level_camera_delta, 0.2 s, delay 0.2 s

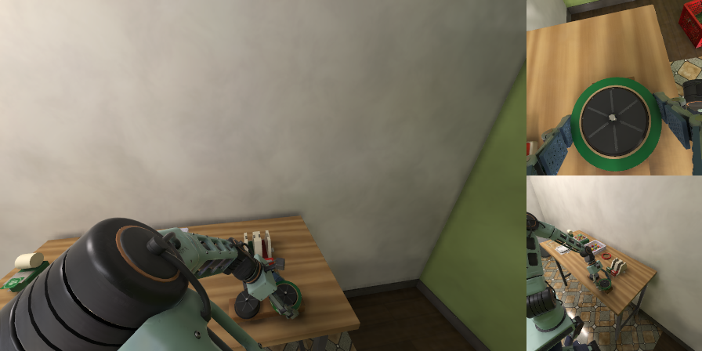R 74 612 406, 57 81 17, 27 1 -96, 100. Base. Camera 1508, 0 41 91, 100 0 0

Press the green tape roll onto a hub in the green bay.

R496454508498501509488 B500500500
